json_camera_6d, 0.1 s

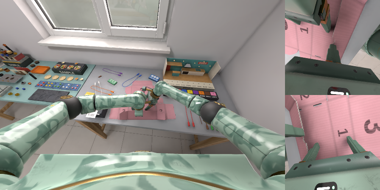R 28 64 736, -43 53 73, -1 -81 58, 90. L -20 115 669, 1 43 90, 1 90 -44, 0. Base. Head 0 54. Camera 653, 0 -58 -81
{"right": {"position": [0.028, 0.064, 0.736], "rotation": [-0.903, -0.241, -0.356, -0.014, -0.812, 0.584], "gripper": 0.090}, "left": {"position": [-0.020, 0.115, 0.669], "rotation": [1.000, -0.016, -0.006, 0.011, 0.900, -0.435], "gripper": 0.000}, "base": [0.000, 0.000, 0.000], "head": [0.001, 0.950]}

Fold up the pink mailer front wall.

{"right": {"position": [0.029, 0.071, 0.744], "rotation": [-0.906, -0.236, -0.352, -0.020, -0.807, 0.590], "gripper": 0.090}, "left": {"position": [-0.024, 0.108, 0.675], "rotation": [0.997, -0.070, 0.023, 0.073, 0.898, -0.434], "gripper": 0.000}, "base": [0.000, 0.000, 0.000], "head": [0.003, 0.949]}
